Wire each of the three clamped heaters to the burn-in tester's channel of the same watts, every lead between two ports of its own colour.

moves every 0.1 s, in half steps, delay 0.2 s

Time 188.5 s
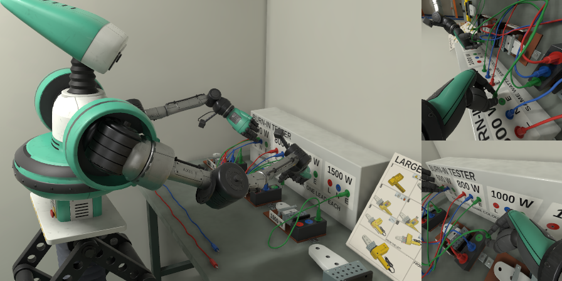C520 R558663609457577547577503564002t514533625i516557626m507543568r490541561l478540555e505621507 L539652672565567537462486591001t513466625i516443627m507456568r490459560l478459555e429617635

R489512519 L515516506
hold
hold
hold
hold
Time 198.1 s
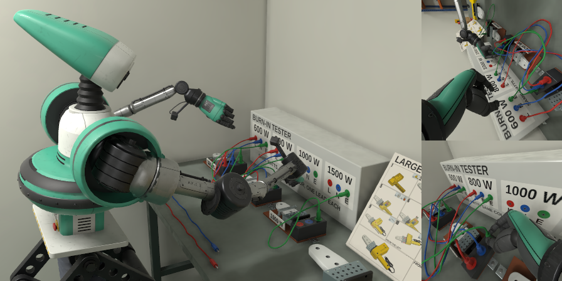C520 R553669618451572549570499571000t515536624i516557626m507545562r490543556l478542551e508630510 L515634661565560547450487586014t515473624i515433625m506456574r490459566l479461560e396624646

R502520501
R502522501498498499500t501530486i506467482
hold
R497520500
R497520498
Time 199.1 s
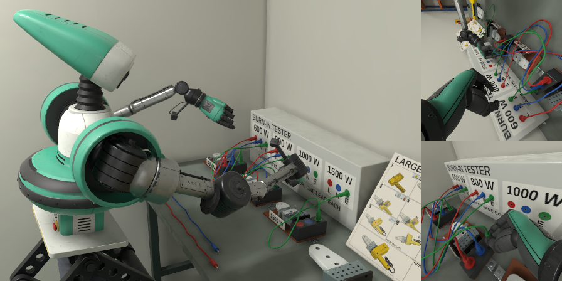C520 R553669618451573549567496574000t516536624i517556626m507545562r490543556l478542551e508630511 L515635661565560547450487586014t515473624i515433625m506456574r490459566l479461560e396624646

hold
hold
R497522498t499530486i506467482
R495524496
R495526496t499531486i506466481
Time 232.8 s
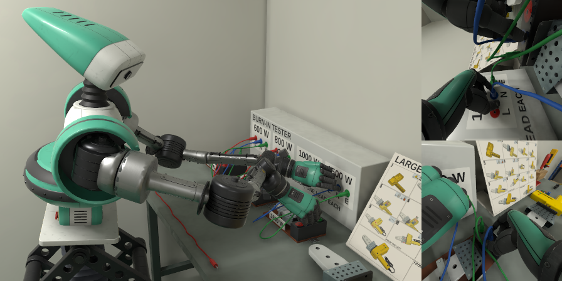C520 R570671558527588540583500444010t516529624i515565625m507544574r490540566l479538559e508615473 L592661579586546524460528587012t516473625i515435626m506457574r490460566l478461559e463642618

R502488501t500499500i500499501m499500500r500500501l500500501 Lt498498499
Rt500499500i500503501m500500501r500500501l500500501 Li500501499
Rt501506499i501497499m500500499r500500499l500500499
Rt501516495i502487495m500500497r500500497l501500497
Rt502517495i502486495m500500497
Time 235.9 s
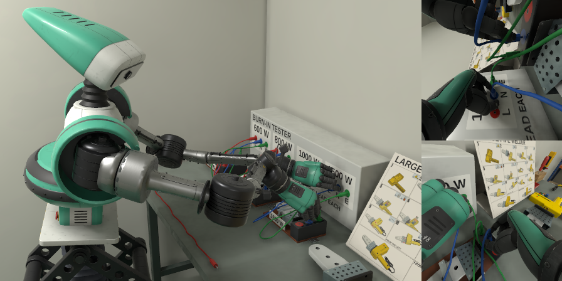C520 R569668558527587540583500444007t515531625i515562626m506543574r490540566l478539560e508614472 L592661579586545524461528587010t515471624i515435625m506457574r490460566l478461559e463642618

Rt500505500
Rt501508497i502489496r500500499l500500499
Rt503523490i505475488m500500497r500500497l500500498
R500504500500498500500t505536481i508463478l501500497
R497510500500494497500t505539479i508462476m500500497r500500497
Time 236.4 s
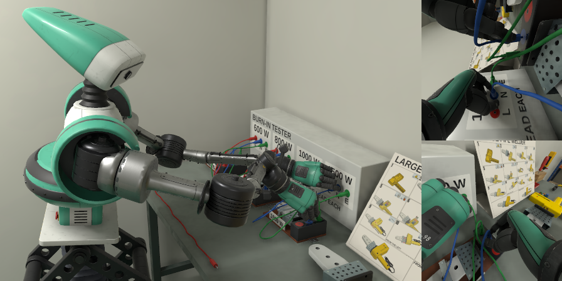C520 R569668558527587540583500444001t515533625i516556626m506543574r490540566l478539559e508614472 L592661579586545524461528588010t515471624i515436626m506457574r490460566l478461559e463642618

R496516499498490496500m500500497r500500497l501501497 Lt499500501
R497524498496490495500m500500497r500500497e499502494
R497526498i508461476m500500497r500500497l500500498
R497524498497496500500t505536481m500500497r500500497l500500498 Lt499500500
hold
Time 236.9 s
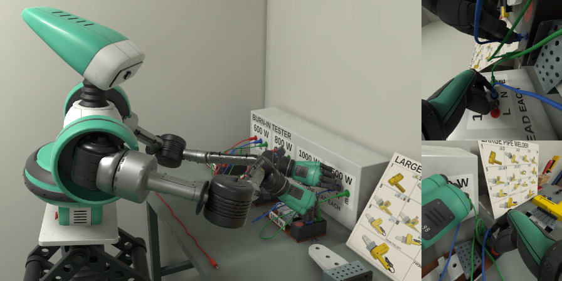C520 R569669558529587541586496449000t515536623i517556626m506544569r491540561l479540555e508614471 L592660579586545524461528588010t515471625i515435626m506457574r490460566l478461559e463642618

Rt505536481i508460475m500500497r500501498l500501498 Li500501499
hold
R500524500
R500526500m500501498r499501499l500501499
R500528500 Lt500500499
hold
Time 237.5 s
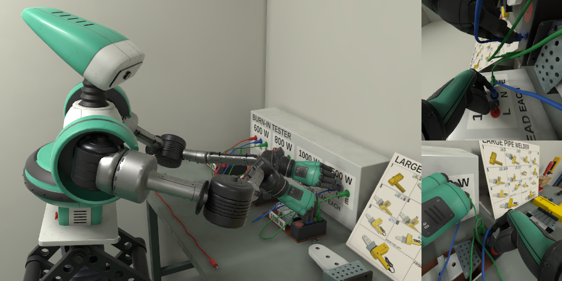C520 R569669558529587541586495450000t516536623i517557626m506544565r491541558l479541552e508614470 L592660579586545524461528588010t514471625i515435625m506457574r490460566l478461559e463642618

R498530499r500501499 Lt501500500
hold
hold
hold
Li500500501
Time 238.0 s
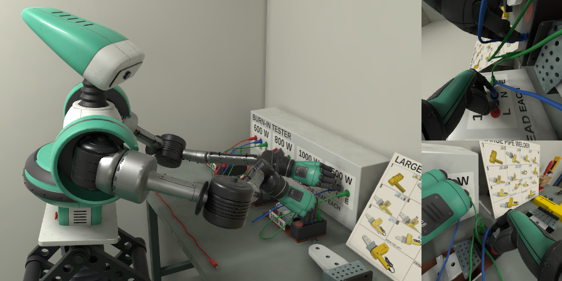C520 R569670558529587541586495450000t517536623i517557626m506545563r490542556l478542551e507614470 L592660579586545524461528588010t515471624i515435625m506457574r490460566l478461559e463642618

R497522500
R496524502
R499524502
hold
R500526500
R501528498
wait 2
R499528502
R497528500
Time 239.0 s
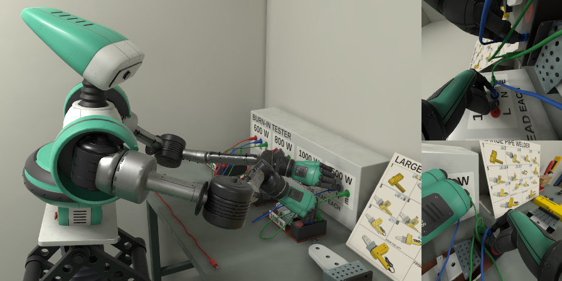C520 R569670558529586541587495450000t517536623i516557626m506545563r490542556l478542551e507614471 L592660579586545524461528588010t515471625i515435626m506457574r490460566l478461559e463642618

hold
R500528500
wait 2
R500512500500508507500t501519493i503478491 L494492495
R500500500502514511500t500499500i500499500 L480480490
R500498500501512508500i499501500 L466470485
R497496498t500499500i498501500 L457462481
R484478481t500499499i499501499 L450458476
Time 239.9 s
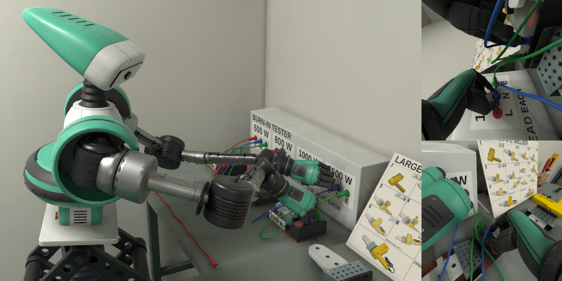C520 R569670557528587540584498446001t517535624i519558627m506545563r490542556l478542551e508615472 L590659578586545524461528588010t515471625i515435626m506457574r490460566l478461559e461644618

R468456462t500498499i499502499e497476453 L448458477
R453430453t500494500i499507499m500499504r500500503l500499501e495464439 L450460476
R440418454t499496501i499506500r500499504l501497503e490464439 L454464479
R433420466t499497501m500498505r500497505l501498505e490468449 L461470482
R431436479m500500506r500499505l500499503e493474465 L466474485
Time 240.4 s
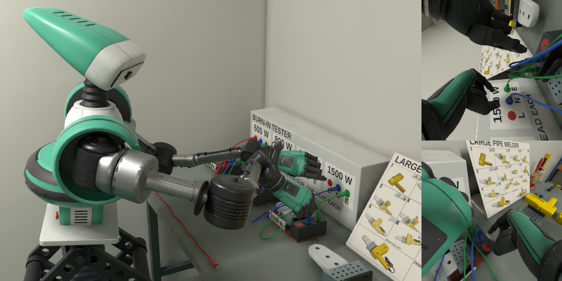C520 R564662551528587540583499444006t516532623i516562626m506544564r490542557l478541552e507610464 L578648573586545524461528587010t515471625i515435626m506457574r490460566l478461559e454650618

R439466495m500500505r500500504l500500502 L474476488
R451494506m500501504r500501503l500500502 L481478491
R471506506r500500502
Rm500500502r500500502l500500502 L497496498
hold
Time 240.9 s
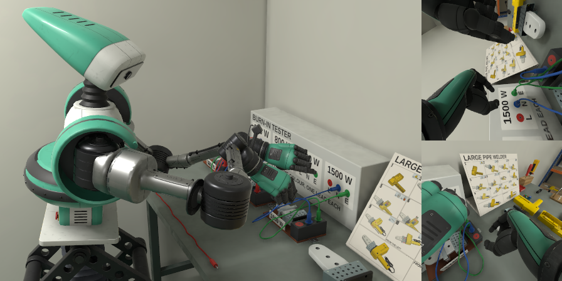C520 R549649546528587540583499444011t515529624i516565626m506543572r490540564l478539556e505606457 L570642569586545524461528587010t515471625i515435626m506457574r490460566l478461559e451652618

Rl501500502
hold
hold
L501498498
L499496494
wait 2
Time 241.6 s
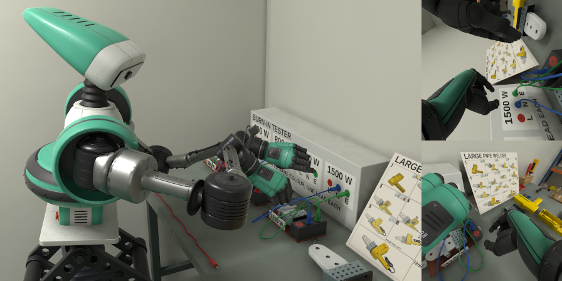C520 R547650547527587540583499444011t515529624i515565626m506543574r490540566l479539560e506606457 L569641569586545524461528587010t515471625i515435626m506457574r490460566l478461559e451652618

hold
B498500499
B491498495
B479496489
R494496498 B465494482
B453493475
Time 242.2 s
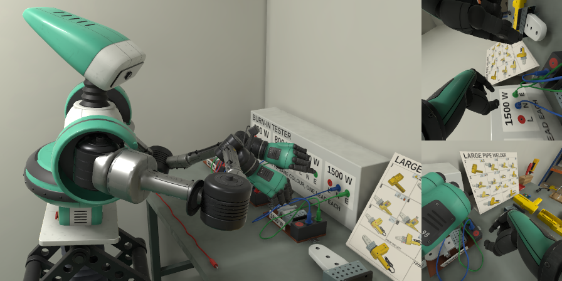C520 R546650546527588540583500444011t515529624i515565626m506543574r490540566l479539560e504606456 L569641567586546523461528588010t515471625i515435626m506457574r490460566l478461559e450652617

B443491470
B437490467
B435490466
B437491466
B441491468
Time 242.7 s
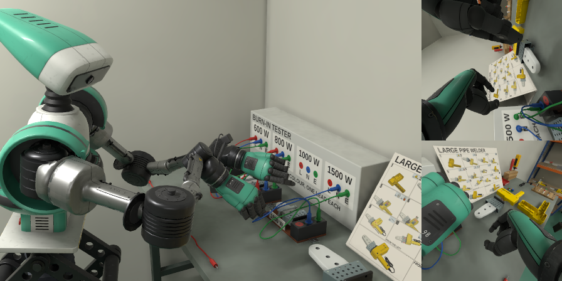C520 R523650526531588537577500437011t515529624i515565626m506543574r490540566l479539560e474606440 L547640544588545516469528591010t515471625i515435626m506457574r490460566l478461559e435652605

B447492472
B457493477
B469495483
B483497490
hold
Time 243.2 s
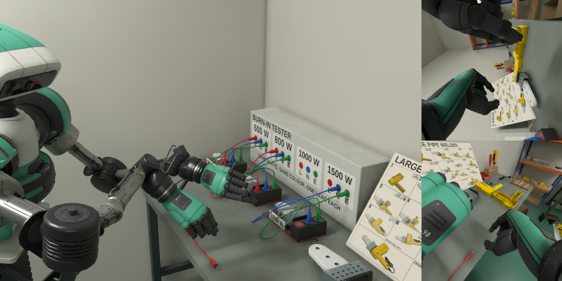C520 R493649504535587534570499429011t515529624i515565626m506543574r490540566l479539560e436606424 L519640520589545506479528594010t515471625i515435626m506457574r490460566l478461559e414652592

hold
hold
hold
hold
hold
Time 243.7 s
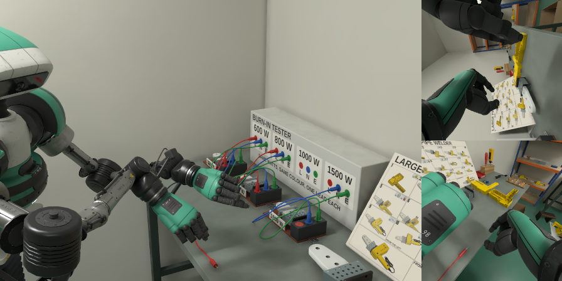C520 R490650501535588533569500427011t515529624i515565626m506543574r490540566l479539560e430606422 L517641517589546505480528594010t515471625i515435626m506457574r490460566l478461559e412652591

hold
hold
hold
hold
L478502534499492502500
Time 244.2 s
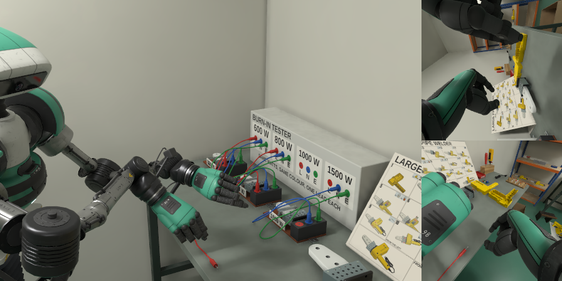C520 R489650501535588533569499427011t515529624i515565626m506543574r490540566l479539560e430606422 L516640517589545505481528594010t515471625i515435626m506457574r490460566l478461559e412652591

L458506568499484502500
L441510595499478504500
L435510606498472506500
L433512612499464509500
R500500503497498500500 L433514612499460509500
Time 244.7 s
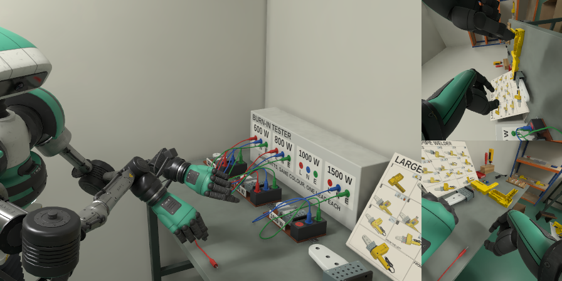C520 R489650501535587533569500428011t515529624i515565626m506543574r490540566l479539560e430606422 L509642528587547512472529592010t515471625i515435626m506457574r490460566l478461559e403656596

R508504523478486504500 L432512611499456509500e412526505
R515510543458470507500 L432514614499454509500
R518514553447462508500 L434516615499450509500
R515516548446462510500 L435516616497448510500
R512516541446462510500e528474570 L435516613497448510500
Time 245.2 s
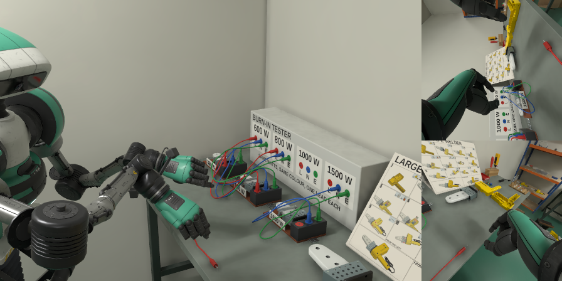C520 R491651505530592523576491436011t515529624i515565626m506543574r490540566l479539560e434605428 L492645558575553539441527576010t515471625i515435626m506457574r490460566l478461559e381662601

R511518535447462508500e522474565 L435516613497446510500
R511522533445460507500e517478565 L435518613497446510500
R508524533445460507500e513484564 L435518616497446510500
R506528529444460509500e510488564 L435522616499446512500
R504530528446462510500e507492562 L438522616499446512500
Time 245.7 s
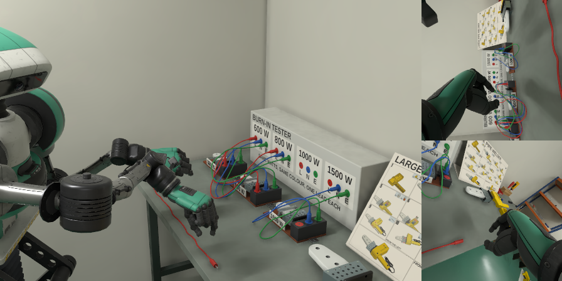C520 R494656514521597485593476474011t515529624i515565626m506543574r490540566l479539560e440599446 L475649588546560565412523542010t515471625i515435626m506457574r490460566l478461559e365664599

R504534525446462510500e504496560 L436524614497448510500
R504538522447460508500e502502556 L438528616497450510500
R503544520447460508500e499506556 L437530617497454510500
R501552518450462508500e497516552 L437534617497456510500
R501558513464474506500e494540535 L436540614499460509500
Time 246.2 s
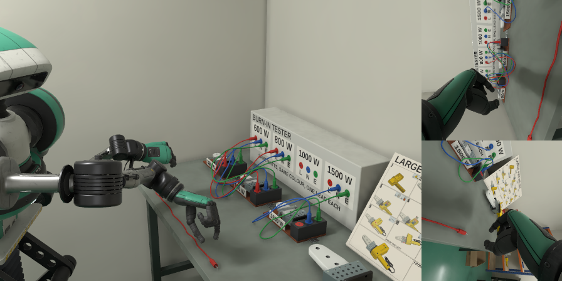C520 R495664520525581448597482519011t515529624i515565626m506543574r490540566l479539560e442597462 L457656618508565576401514499010t515471625i515435626m506457574r490460566l478461559e356664596

R500560507480486503500e493558517 L439546611500464507500
R499538502492494501500e495544504 L444550600498470506500
R500514500 L452556586499474504500
R500500500 L465558561500484503500
L477554538
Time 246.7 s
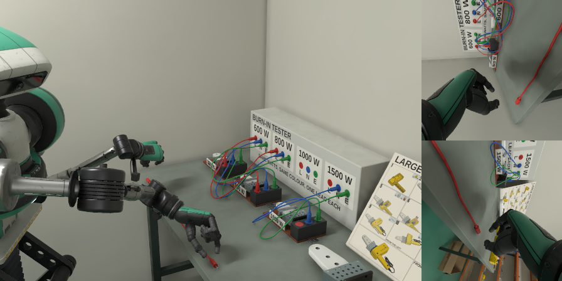C520 R496677522534565432591495541011t515529624i515565626m506543574r490540566l479539560e441607470 L441666647479566572406507467010t515471625i515435626m506457574r490460566l478461559e350663596

L490536517500498500500
L496514505
hold
hold
R505514511e494522508 L503520500499498502500
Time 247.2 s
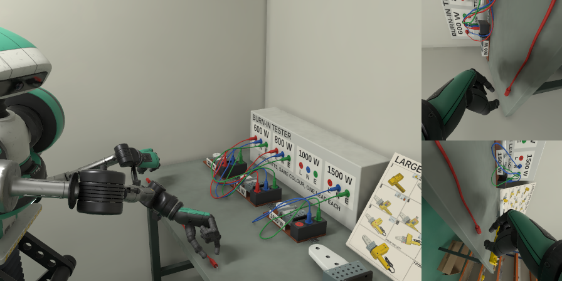C520 R496677522534565433591495541011t515529624i515565626m506543574r490540566l479539560e441607470 L436677656473566570409506459010t515471625i515435626m506457574r490460566l478461559e347662594

R507528520e490542517 L506540502
R507536518e487550515 L506546502
R504532508e488544506 L504538501
R502524501e490534500 L501524498
R500518500e493526500 L498516499
